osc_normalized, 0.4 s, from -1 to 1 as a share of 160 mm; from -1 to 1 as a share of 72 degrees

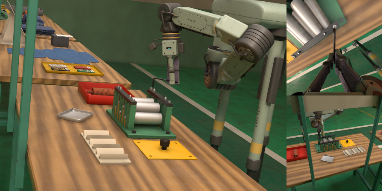R 438 14 161, -13 13 -98, -62 -78 -2, 3. Base. Camera 1220 1562 474, -39 -90 -22, -92 37 13

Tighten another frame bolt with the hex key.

[0.040, -0.002, -0.021, -0.001, 0.007, -0.044, 1.00, 0.000, 0.000, 0.000]
